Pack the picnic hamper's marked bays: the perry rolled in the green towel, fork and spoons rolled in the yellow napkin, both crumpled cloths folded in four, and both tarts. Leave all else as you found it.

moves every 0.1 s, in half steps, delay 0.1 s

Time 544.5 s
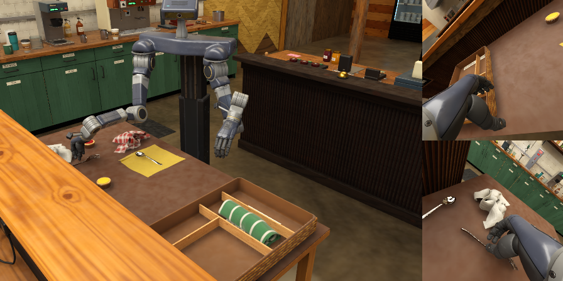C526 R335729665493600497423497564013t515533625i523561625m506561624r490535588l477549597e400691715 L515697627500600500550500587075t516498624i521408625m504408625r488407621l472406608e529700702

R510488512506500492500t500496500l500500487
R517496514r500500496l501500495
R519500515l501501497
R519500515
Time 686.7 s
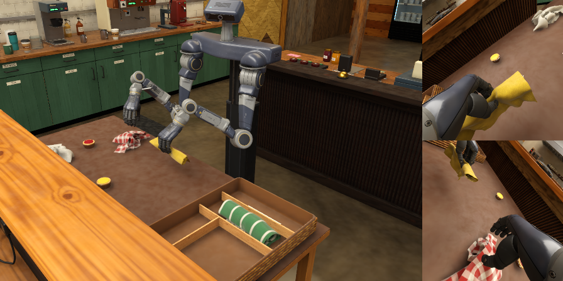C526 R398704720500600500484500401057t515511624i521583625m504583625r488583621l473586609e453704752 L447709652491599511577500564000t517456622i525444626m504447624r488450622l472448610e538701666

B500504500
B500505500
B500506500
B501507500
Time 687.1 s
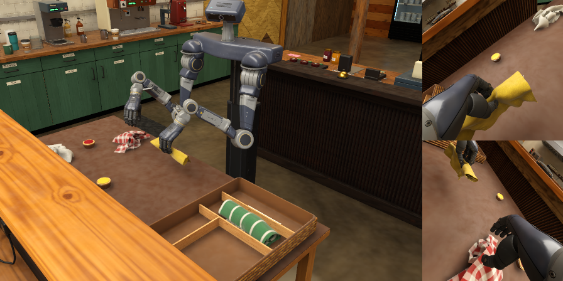C526 R399704719500600500484500401057t515511624i521583625m504583625r488583621l473586609e454704751 L448709650491599511577500564000t517456622i525444626m504447624r488450622l472448610e539701665

B501507500
B501507500
B500508500
B500509499
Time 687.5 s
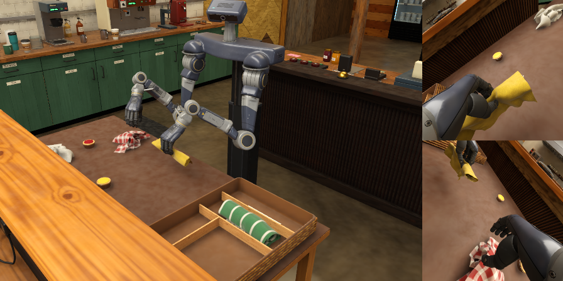C526 R401704716500600500484500401057t515511624i521583625m504583625r488583621l473586609e456704748 L450709648491599511577500564000t517456622i525444626m504447624r488450622l472448610e541701663

B501510499
B501510500
B501510501
B501510500
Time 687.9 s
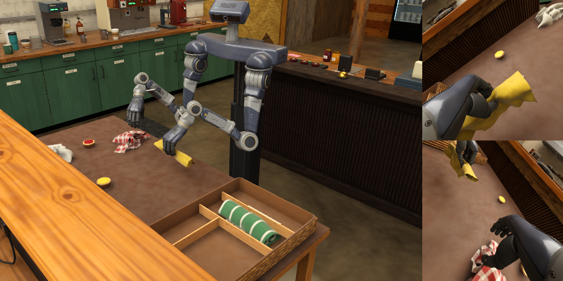C526 R405704713500600500484500401057t515511624i521583625m504583625r488583621l473586609e459704745 L454709645491599511577500564000t517456622i525444626m504447624r488450622l472448610e544701660

B501511500
B501511500
B501510500
B500509500
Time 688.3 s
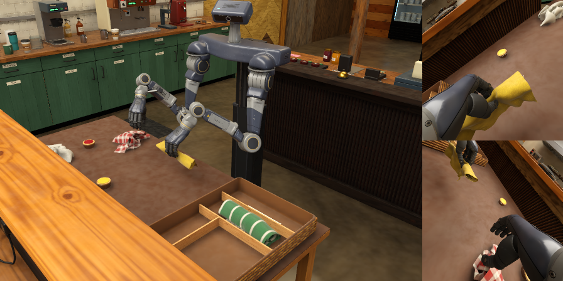C526 R408704710500600500484500401057t515511624i521583625m504583625r488583621l473586609e462704742 L457709641491599511577500564000t517456622i525444626m504447624r488450622l472448610e547701656

B500509500
B501509500
B501509500
B501508500
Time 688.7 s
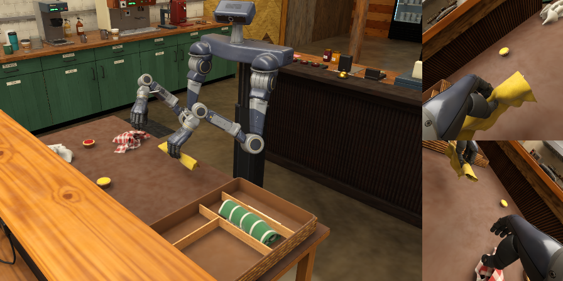C526 R411704706500600500484500401057t515511624i521583625m504583625r488583621l473586609e466704738 L460709638491599511577500564000t517456622i525444626m504447624r488450622l472448610e551701652

B501507500
B500506500
B500506500
B500505500
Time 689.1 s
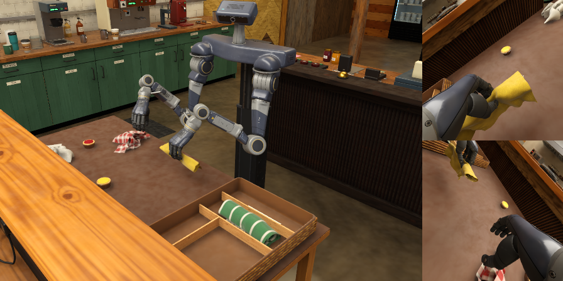C526 R413704704500600500484500401057t515511624i521583625m504583625r488583621l473586609e468704736 L462709636491599511577500564000t517456622i525444626m504447624r488450622l472448610e552701651

B500503500
B500502500
hold
hold
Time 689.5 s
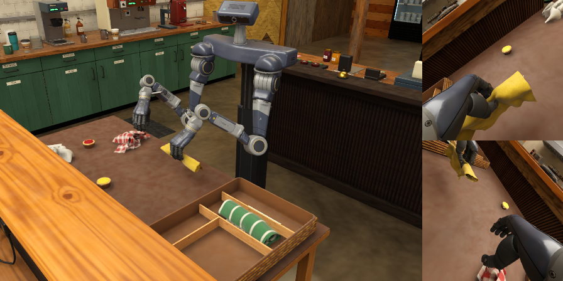C526 R414704703500600500484500401057t515511624i521583625m504583625r488583621l473586609e469704735 L463709635491599511577500564000t517456622i525444626m504447624r488450622l472448610e554701649

hold
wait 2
L519490482
L535484462
L539482457
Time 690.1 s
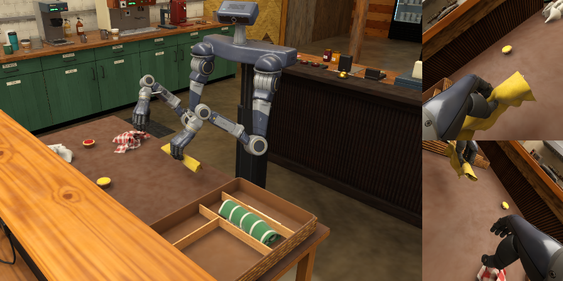C526 R414704704500600500484500401057t515511624i521583625m504583625r488583621l473586609e469704735 L464708634491599511577500564000t517456622i525444626m504447624r488450622l472448610e554701649

L539480457
L539480457
L539480457
L539482457
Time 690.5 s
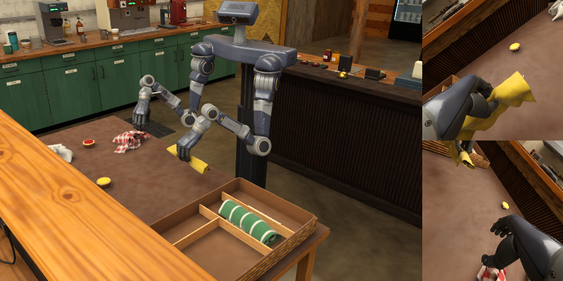C526 R414704703500600500484500401057t515511624i521583625m504583625r488583621l473586609e469704735 L473704622491599511577500564000t517456622i525444626m504447624r488450622l472448610e559701648

L539482457
L539480457
L539482457
L544488453
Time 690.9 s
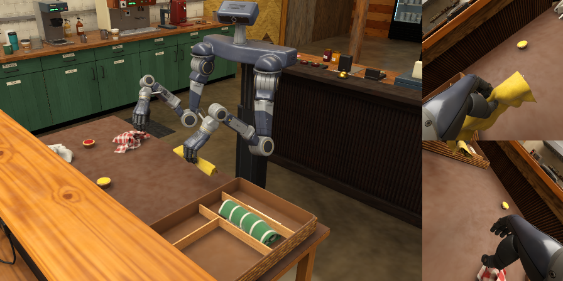C526 R414704703500600500484500401057t515511624i521583625m504583625r488583621l473586609e469704735 L481700614491599511577500564000t517456622i525444626m504447624r488450622l472448610e561701647

L549494448e523494487
L551496447
L551496447
L549498448
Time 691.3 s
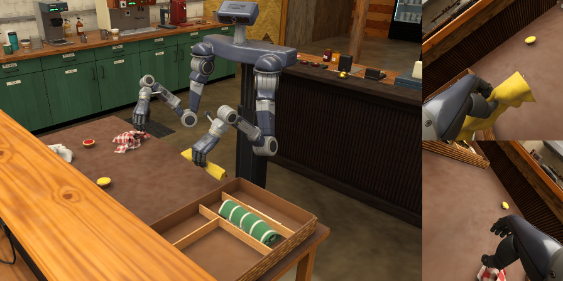C526 R414704703500600500484500401057t515511624i521583625m504583625r488583621l473586609e469704735 L491699602491599511577500564000t517456622i525444626m504447624r488450622l472448610e565700644

L549498448
L551496447
L551496447
L551496447
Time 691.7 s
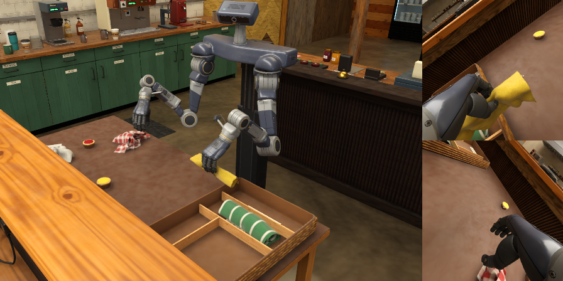C526 R414704703500600500484500401057t515511624i521583625m504583625r488583621l473586609e469704735 L502699590491599511577500564000t517456622i525444626m504447624r488450622l472448610e569698642

L549496448
L549496448
L551496447
L551496449
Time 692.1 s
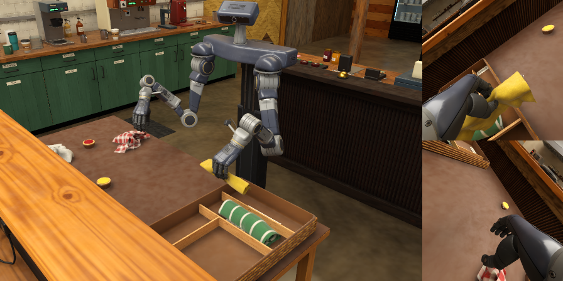C526 R414704703500600500484500401057t515511624i521583625m504583625r488583621l473586609e469704735 L513698578491599511577500564000t517456622i525444626m504447624r488450622l472448610e572695638

L549496449e522478475
L543498456
L538500461
L535500464
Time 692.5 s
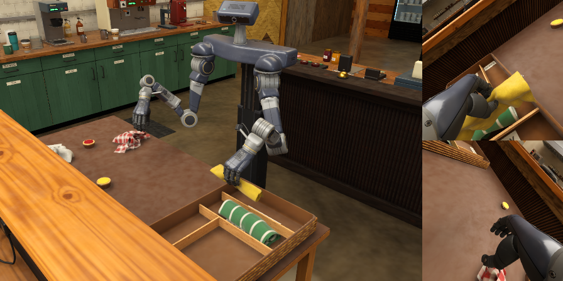C526 R414704703500600500484500401057t515511624i521583625m504583625r488583621l473586609e469704735 L524698566491599511577500564000t517456622i525444626m504447624r488450622l472448610e576691633

L533500465
L535500464
L534500467
L524502476
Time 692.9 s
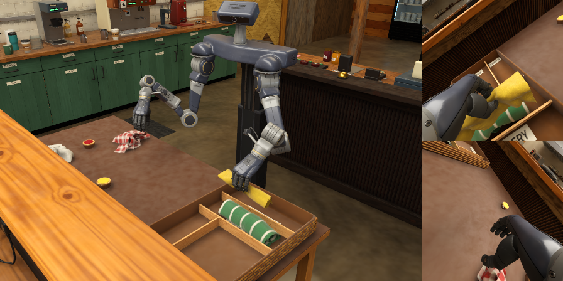C526 R414704703500600500484500401057t515511624i521583625m504583625r488583621l473586609e469704735 L532699557491599511577500564000t517456622i525444626m504447624r488450622l472448610e578688629

L513502488
L507502496
L508500498
hold
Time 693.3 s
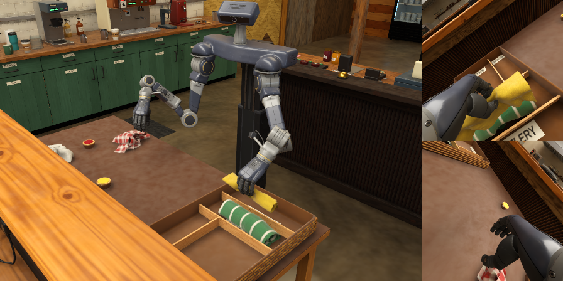C526 R414704703500600500484500401057t515511624i521583625m504583625r488583621l473586609e469704735 L536700553491599511577500564000t517456622i525444626m504447624r488450622l472448610e579686628

hold
hold
L499498502
hold
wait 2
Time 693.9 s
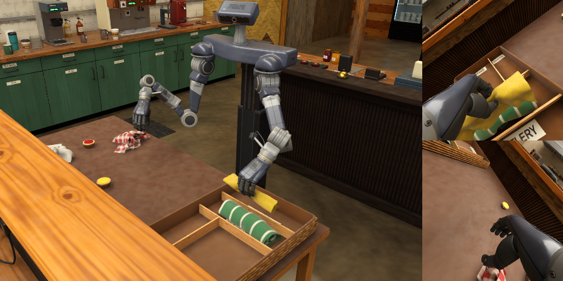C526 R414704703500600500484500401057t515511624i521583625m504583625r488583621l473586609e469704735 L536700553491599511577500564000t517456622i525444626m504447624r488450622l472448610e579686628

hold
L512508513495500506500
L522520523493500511500
L525524526491500511500
L523522527489500512500
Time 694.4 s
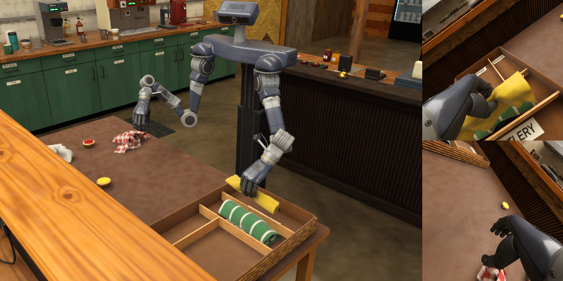C526 R414704703500600500484500401057t515511624i521583625m504583625r488583621l473586609e469704735 L539703556486599507577506564000t517456622i525444626m504447624r488450622l472448610e580689632

L523524527491500511500
L524524524491500511500
L522526523491500511500
L519528521491500513500
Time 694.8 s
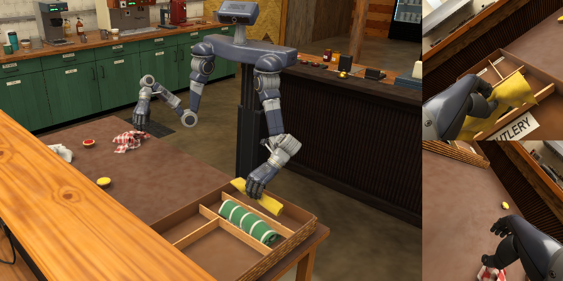C526 R414704703500600500484500401057t515511624i521583625m504583625r488583621l473586609e469704735 L544709560478597499576518563000t517456622i525444626m504447624r488450622l472448610e580697642

L519528521491500511500
L519528521491500511500
L521528521491500511500
L519528521491500511500
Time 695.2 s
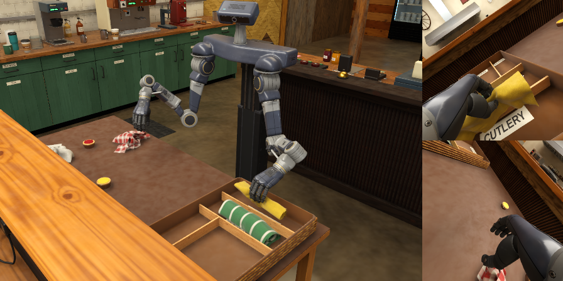C526 R414704703500600500484500401057t515511624i521583625m504583625r488583621l473586609e469704735 L547716564469595492574529561000t517456622i525444626m504447624r488450622l472448610e579702652

L513528515
L507528510
L504530507
L504528505
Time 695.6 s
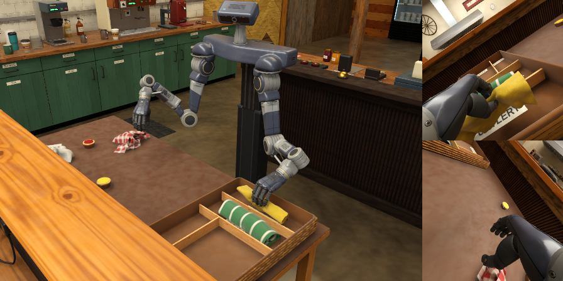C526 R414704703500600500484500401057t515511624i521583625m504583625r488583621l473586609e469704735 L550723567465593489572534560000t517456622i525444626m504447624r488450622l472448610e577704658

L504514505
hold
L501498504
hold
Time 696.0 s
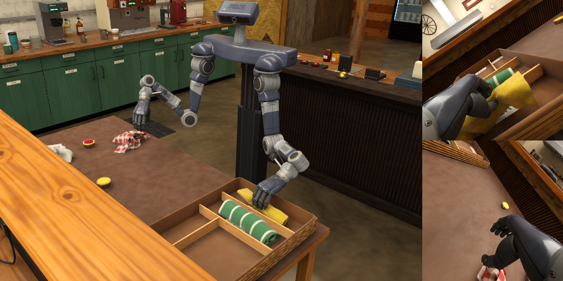C526 R414704703500600500484500401057t515511624i521583625m504583625r488583621l473586609e469704735 L550726567465593489572534560000t517456622i525444626m504447624r488450622l472448610e577705659

hold
hold
hold
L499498502
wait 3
L501504502503500497500
L498512501508500491500
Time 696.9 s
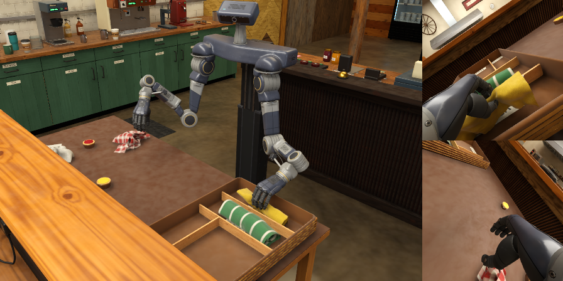C526 R414704703500600500484500401057t515511624i521583625m504583625r488583621l473586609e469704735 L550726568465593489572534560000t517456622i525444626m504447624r488450622l472448610e577705659

L498514499509500487500
L500514500511500486500
L503510503511500488500
L505508509509500489500
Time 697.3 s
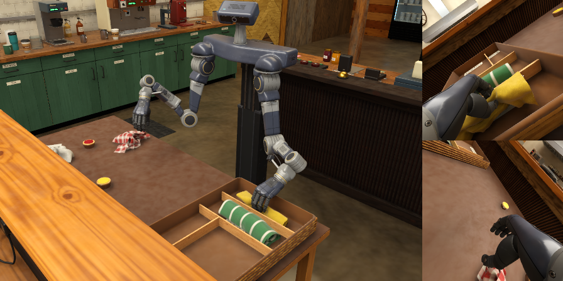C526 R414704703500600500484500401057t515511624i521583625m504583625r488583621l473586609e469704735 L550730567474597497575522563000t517456622i525444626m504447624r488450622l472448610e577704656

L507506510509502487500
L507506510509502487500
L507506508509500487500
L504508507509498487500e510496493
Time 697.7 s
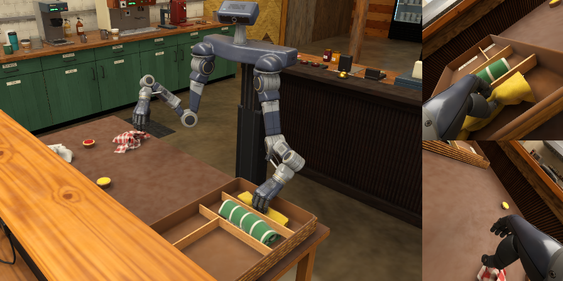C526 R414704703500600500484500401057t515511624i521583625m504583625r488583621l473586609e469704735 L552732569483598503577511563000t517456622i525444626m504447624r488450622l472448610e578703655

L504508507509500487500
L506508506509500487500
L504504505
hold
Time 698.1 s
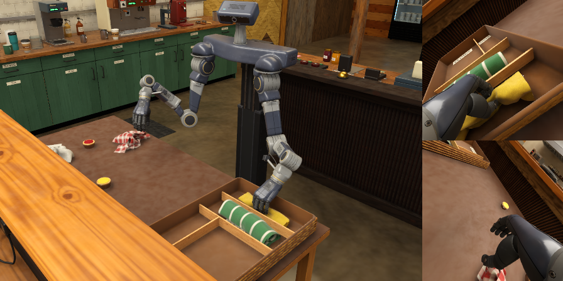C526 R414704703500600500484500401057t515511624i521583625m504583625r488583621l473586609e469704735 L553734571493599510577499564000t517456622i525444626m504447624r488450622l472448610e579703654

hold
L499500502497498497500i495516493
L499502502494496495500t500489495i496509495m500500499r499495500l499495500
Lt499507501i498495499m500490501r500489500l499487501
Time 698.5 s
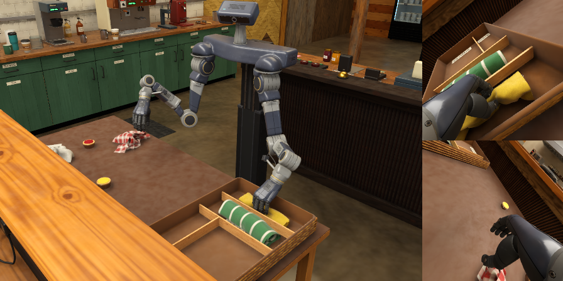C526 R414704703500600500484500401057t515511624i521583625m504583625r488583621l473586609e469704735 L553734571495599510577498564000t516456622i524444626m504447624r488450622l472448610e579703654

L499500502t500520502i499486499m500483501r500477501l500479500
L498500499498500499500t499524503i499485500m500483501r500483500l501484499
L495498497t499517501i499489500m500485501
Lt500506501m500484502r500495499l501497499
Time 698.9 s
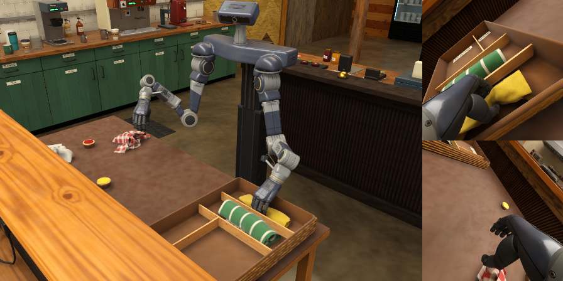C526 R414704704500600500484500401057t515511624i521583625m504583625r488583621l473586609e469704735 L554735571496600508575498566021t515472624i521432625m504438624r488432622l472429610e579703656

L493496496500500500500i500497500m500485501
Li500497501m500484502r500499500l500499500
L495498497498500501500t500502500m500484502
Lt500504500m500484502
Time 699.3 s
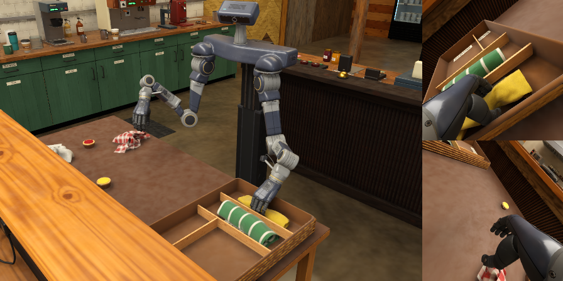C526 R414704703500600500484500401057t515511624i521583625m504583625r488583621l473586609e469704735 L553735571496600508575498566030t515476624i521428625m504433624r488427621l473426609e579703655

L496498499m500484502
L496498499498500501500t500506500i501500500m499484502
Lt500507500m499483502
hold
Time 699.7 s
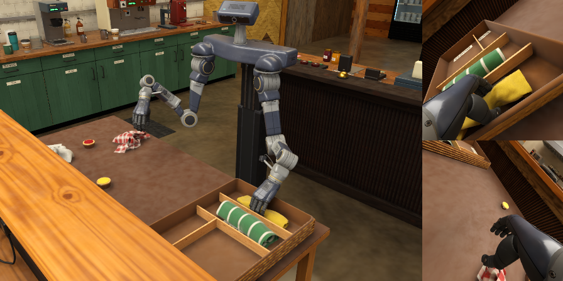C526 R414704703500600500483500401057t515511624i521583625m504583625r488583621l473586609e469704735 L552735570496600508575498566030t515474624i521427626m504432624r487427622l473426609e578703655

Lt501508500m499482502
L501498502498500501500t501509500m499481502
Lt501510500i500501500
Lt500511500i499501500m499480502
L501492502498500499500t500512500m499479502
L501484504496500499500t501513500
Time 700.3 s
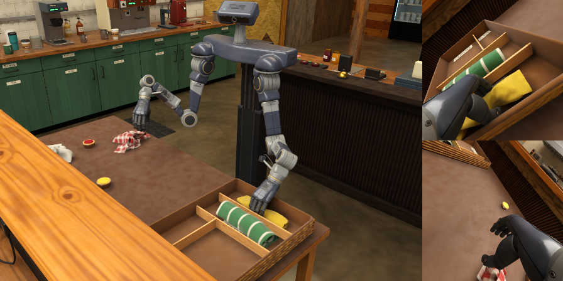C526 R414704703500600500484500401057t515511624i521583625m504583625r488583621l473586609e469704735 L552735570497600507575498566029t515474624i521428625m504431624r487427622l473426609e578703655

L502478501t501514500i500501500m499478502
L501474502496500499500
L502476506496500499500t500511500m499487499
L502478506t500497500i500503500m500501499r500504500l500504500
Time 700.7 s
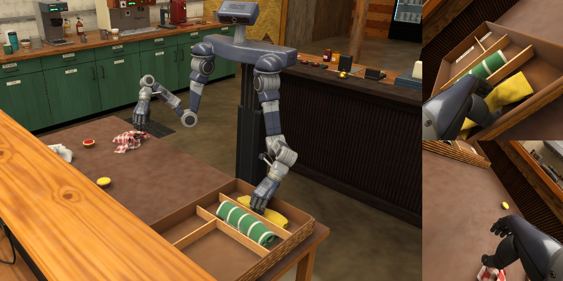C526 R414704703500600500484500401057t515511624i521583625m504583625r488583621l473586609e469704735 L553731570498600505575498567041t515480624i521429625m504419627r487427622l473426609e578703655

L501476504496500501500t501484497i500508498m501509498
L501476504t502470492i500514496m501515497
L501488504498500501500t503467488i500515495m500514497
Lt499512503i500491502m500502501r500497500l500496500
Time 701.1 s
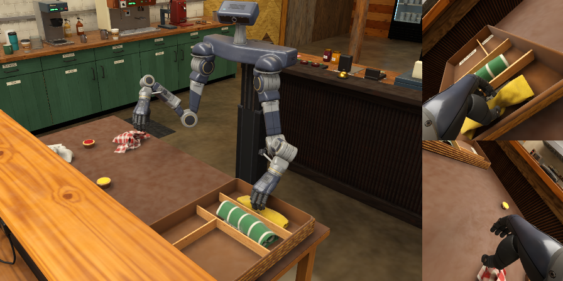C526 R414704703500600500484500401057t515511624i521583625m504583625r488583621l473586609e469704735 L553726571498600503575500567010t517459619i521440623m504429624r487431622l473430609e578703655

Lm500498502
L501498502
hold
L501496502t500505500i500497500m500497500r500497500l500498500
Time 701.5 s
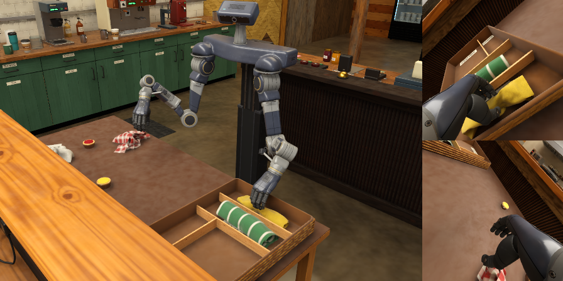C526 R414704703500600500484500401057t515511624i521583625m504583625r488583621l473586609e469704735 L553726570498600503575500567032t515476624i521429625m504429625r487428622l473426609e578703655

L501480502498500499500t500512500i500489500m500489500r500489500l500491500
L501462502t500512500i500489500m500489500r500489500
L499454502497500497500
L497454503497500497500l500496500
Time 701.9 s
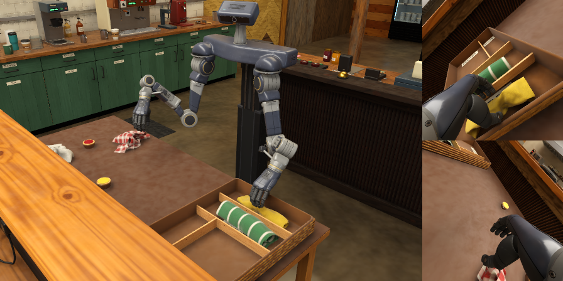C526 R414704703500600500484500401057t515511624i521583625m504583625r488583621l473586609e469704735 L553722570498600501575500567051t515486624i521420625m504420625r487419622l473418609e579703654

L491456505498502499500t500501500
L485458507500506500500
L484456509500506500500
L482456510500506500500
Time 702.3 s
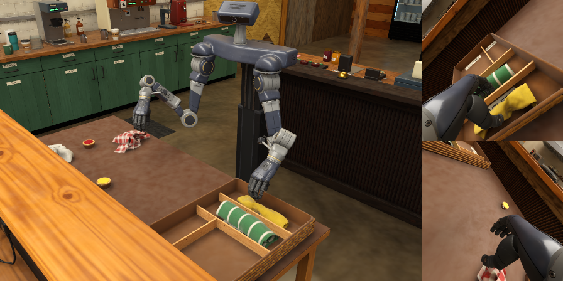C526 R414704703500600500484500401057t515511624i521583625m504583625r488583621l473586609e469704735 L551712571500600500576500565057t515490624i521417625m504417625r487417622l473414609e580701650

L482458510500506500500
L484462509500506500500
L490476507
hold
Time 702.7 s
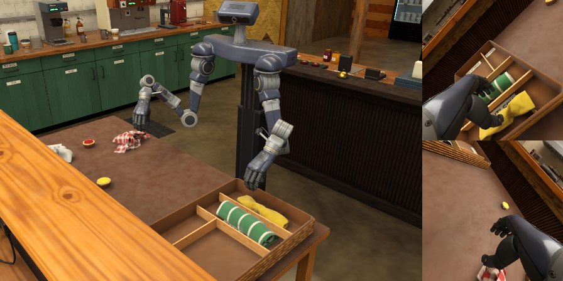C526 R414704703500600500484500401057t515511624i521583625m504583625r488583621l473586609e469704735 L547703573500600500579500562057t515490624i521417625m504417625r487417622l473414609e580699646

L501498502
hold
hold
Le520494498
Le537490499
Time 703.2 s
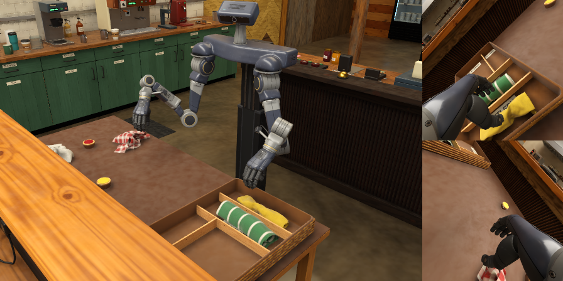C526 R414704703500600500484500401057t515511624i521583625m504583625r488583621l473586609e469704735 L546702573500600500579500561057t515490624i521417625m504417625r487417622l473414609e580699645

Le539488499
Le539486499
Le539484499
Rt500501500i500499500m500499500r500499500l500499500 L501498502e539482499
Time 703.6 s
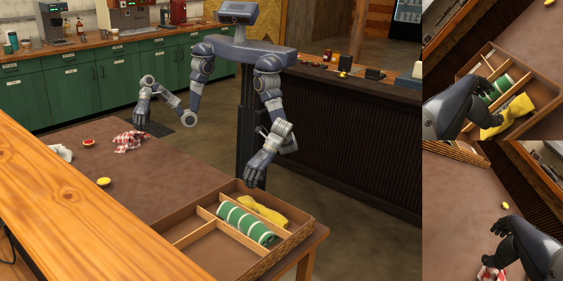C526 R414704703500600500484500401057t515511624i521583625m504583625r488583621l473586609e469704735 L546702573500600500579500561057t515490624i521417625m504417625r487417622l473414609e589696645

R492502502t500503500i500498500r500497500l500497500 L492492509502498506500e527488500
R480506504t501511499i500494500m500497500 L477484522505494511500
R472508504t500505500i500497500m500499500l500499500 L468478531508492514500
R468508504500502500500t500498500i501500500m500499500 L464476532508492514500
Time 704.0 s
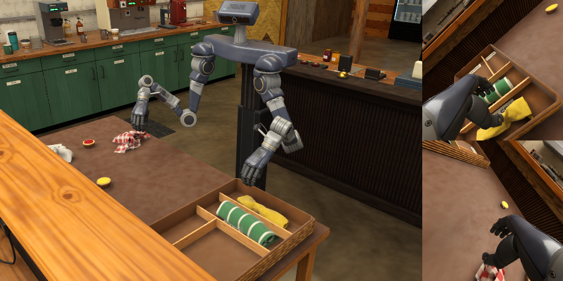C526 R411704704500600500484500401048t516517624i521579625m504581625r488581621l473583609e468704735 L543700576495600503577502564057t515490624i521417625m504417625r487417622l473414609e594694645

R470508503i500502500 L466476531507490515500
R472506504 L468476531509490516500
R472506504 L468476531509492516500
R471506502499502502500 L468478531509492516500
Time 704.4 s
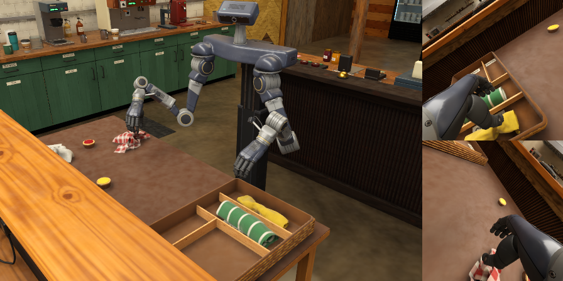C526 R404706704501600500483500401052t515513624i521580625m504581625r488581621l473583609e464703734 L534695582483598508572507569057t515490624i521417625m504417625r487417622l473414609e591696647

R470508505 L468478531509490516500
R470508505500502500500 L468476531507490515500
R471508502 L471482530507490515500
R471508502 L478492530509490516500e490512522
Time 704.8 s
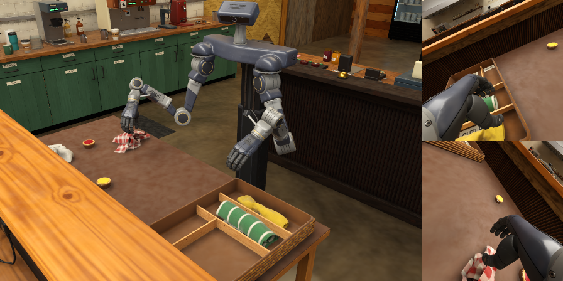C526 R397709704500600500481500402052t515513624i521580625m504581625r488581621l473583609e459701733 L526690590469594513564511576057t515490624i521417625m504417625r487417622l473414609e587699650

R472506504 L481496529510490518500
R472506504498502501500 L485496527510490518500
R471506502 L484496530510490518500
R471508502 L484498530510490518500
